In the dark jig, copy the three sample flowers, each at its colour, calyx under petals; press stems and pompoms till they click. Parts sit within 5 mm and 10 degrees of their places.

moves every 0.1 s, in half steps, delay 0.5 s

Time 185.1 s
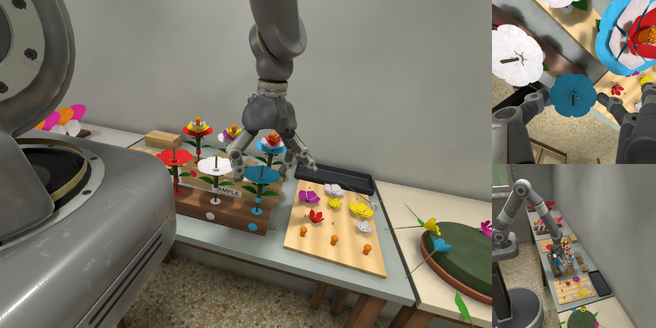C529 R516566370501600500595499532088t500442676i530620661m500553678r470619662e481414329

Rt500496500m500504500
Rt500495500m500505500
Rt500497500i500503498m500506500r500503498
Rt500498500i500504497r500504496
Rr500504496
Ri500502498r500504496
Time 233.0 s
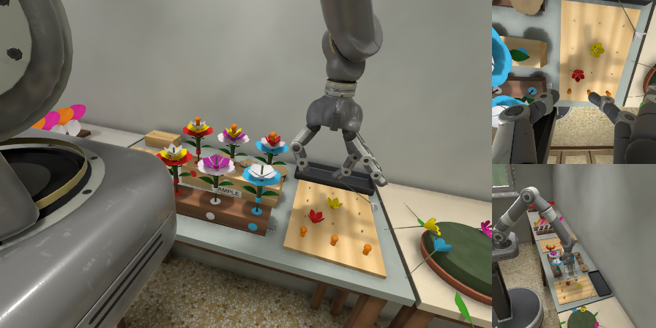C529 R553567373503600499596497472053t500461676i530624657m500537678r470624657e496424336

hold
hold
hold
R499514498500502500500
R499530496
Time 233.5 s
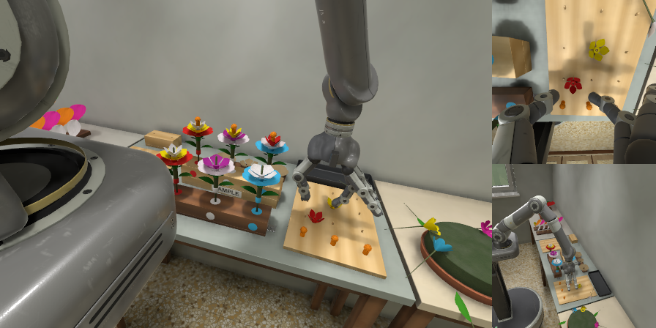C529 R557584372503600499596497471053t500461676i530624657m500537678r470624657e505435342

R501540497
R500538500
R499534498
R499526498
R500516500
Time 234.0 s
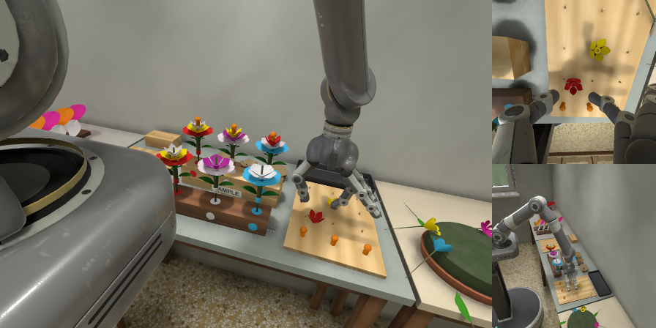C529 R556586372503600499595497470053t500461676i530624657m500537678r470624657e506436343

hold
hold
R499500498
hold
hold
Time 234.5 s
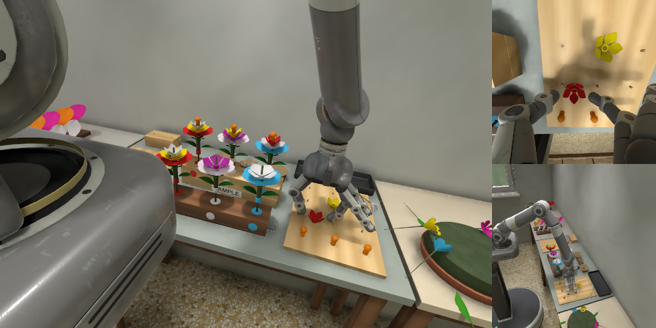C529 R556596372503600499595497470053t500461676i530624657m500537678r470624657e509443346

R502500499t500504500m500496500
Rt500505500m500495500
R502498499t500505500m500495500
Rt500505500m500495500
Rt500502500i500499501r500499501
Rt500502499i500497502m500497499r500497502
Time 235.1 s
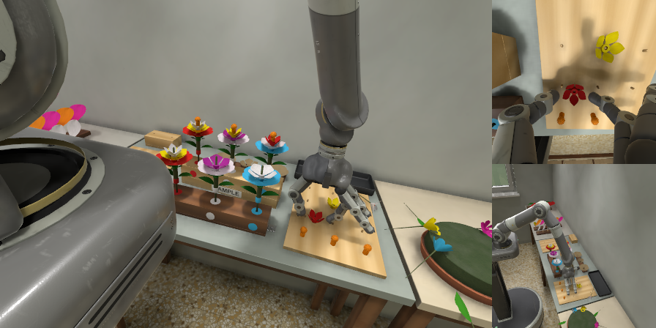C529 R556597372503600499595497470053t500461676i530624657m500537678r470624657e510443346

Rt500502499i500496503m500496499r500496503
Ri500497503m500497499r500497503
Rt500502500i500495504r500495504
R500498500
R500480500
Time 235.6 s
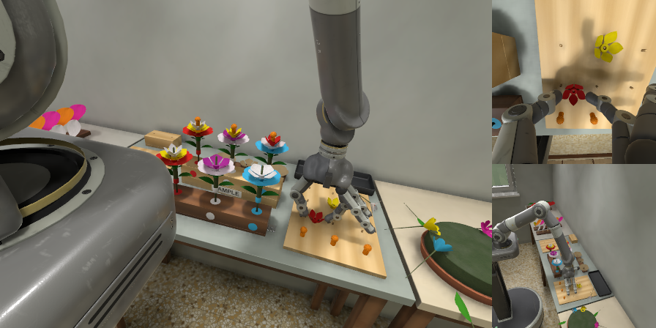C529 R557597372503600499595497470042t500466676i530624658m500532678r470624658e510443346

R500460500i500498501r500498501
R500448500
R499444498
R496440501
R490438500
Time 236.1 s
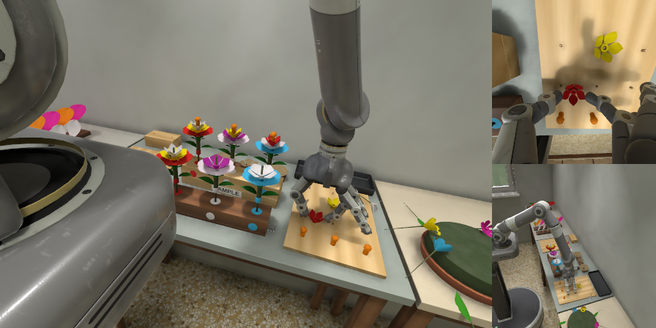C529 R556596372503600499595497470041t500467676i530617663m500531678r470617663e510443346

R483436500
R474434498
R462434497
R451434495
R437438497
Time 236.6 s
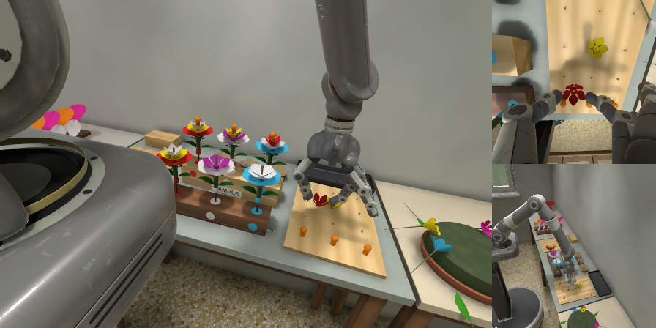C529 R556581372504600500595496470041t500467676i530615664m500531678r470615664e504433341

R426442494
R413448493
R408454492498498501500
R409458494
R419468495
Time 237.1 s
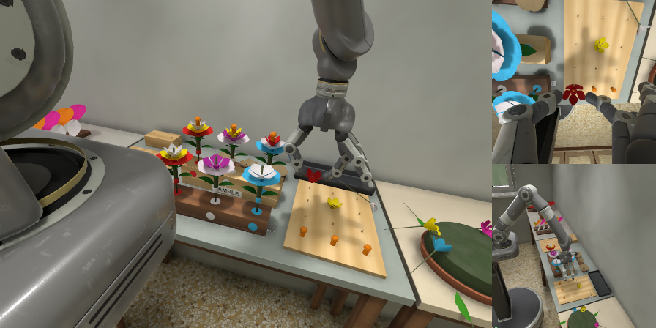C529 R545562371504600500595496470041t500467676i530615664m500531678r470615664e491420334

R446496495
R474520498
R493522500
R498510501
hold
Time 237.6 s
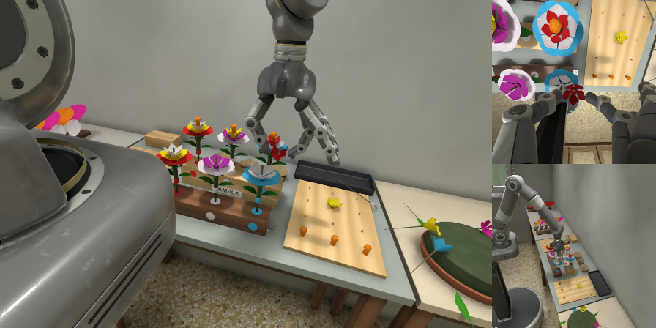C529 R521549369504600500595496471041t500467676i530615664m500531678r470615664e474408321

R500500500
hold
hold
R500504500499500498500
R499510503499500496500
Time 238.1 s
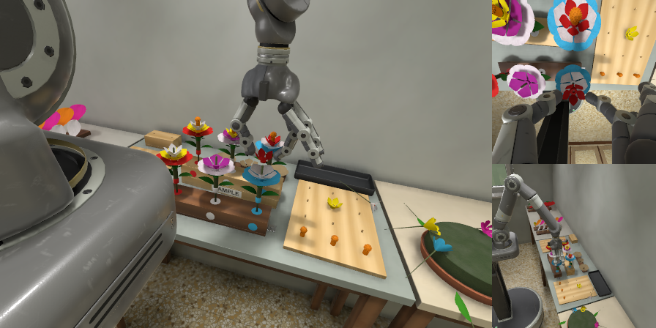C529 R516551368503600499595496471041t500467676i530615664m500531678r470615664e471407320

R499514503
R500514500
R502516499
R500518500
R500520500
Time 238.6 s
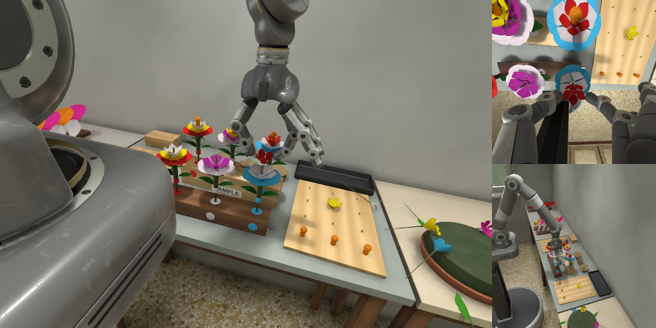C529 R516552369504600499595495471041t500467676i530615664m500531678r470615664e471408320

R500520500
R500512500
R500504500
hold
Rt500502500m500498500
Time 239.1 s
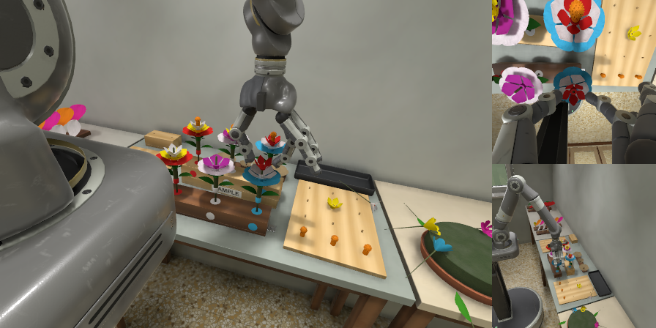C529 R516557369505600499595495471041t500467676i530615664m500531678r470615664e472409324

hold
hold
Rt500499500i500502499m500501500r500502499
Rt500495500i500506495m500506500r500506495
Rt500492500i500508493m500509501r500508494
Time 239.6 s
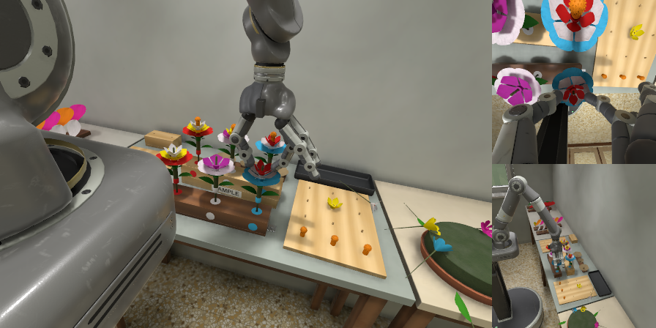C529 R516559369505600499595495471038t500468676i530615664m500529677r470615664e473410326

Ri500507494r500507494
hold
Rm500502500
hold
R500496500
R500478500
